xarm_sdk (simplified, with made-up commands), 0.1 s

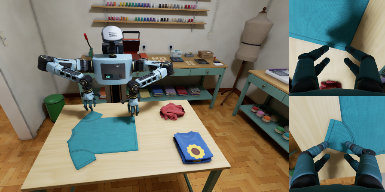R 341 -175 88, 0 0 -100, 98 -19 0, 37, tips 19 -27 131, 19 27 131, -19 27 131, -19 -27 131. L 425 137 76, 0 0 -100, -97 -25 0, 38, tips 19 27 131, 19 -27 131, -19 -27 131, -19 27 131. Base. Camera 1333 63 788, -84 14 -53, 14 99 4
right.set_servo_cartesian([341.4, -175.0, 87.5, 180.0, 0.0, 78.9])
right.set_gripper_position(285)
right.move_thumb(18.6, -26.9, 130.9)
right.move_index(18.6, 26.7, 131.3)
right.move_middle(-18.6, 26.7, 131.3)
right.move_ring(-18.6, -26.7, 131.3)
left.set_servo_cartesian([425.0, 136.8, 76.0, -179.9, -0.1, -75.4])
left.set_gripper_position(288)
left.move_thumb(18.6, 27.2, 131.2)
left.move_index(18.6, -26.8, 131.3)
left.move_middle(-18.6, -26.8, 131.3)
left.move_ring(-18.6, 26.8, 131.2)
base.move(0.0, 0.0, 0.0)

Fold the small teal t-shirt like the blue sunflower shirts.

right.set_servo_cartesian([333.5, -176.6, 65.0, 180.0, 0.1, 68.9])
right.set_gripper_position(291)
right.move_thumb(18.6, -27.5, 131.3)
right.move_index(18.6, 27.4, 131.6)
right.move_middle(-18.6, 27.4, 131.6)
right.move_ring(-18.6, -27.4, 131.6)
left.set_servo_cartesian([416.2, 121.8, 58.5, -179.9, -0.1, -82.9])
left.set_gripper_position(285)
left.move_thumb(18.6, 27.1, 131.3)
left.move_index(18.6, -27.1, 131.5)
left.move_middle(-18.6, -27.1, 131.5)
left.move_ring(-18.6, 27.1, 131.4)
base.move(-0.1, 0.1, 0.0)
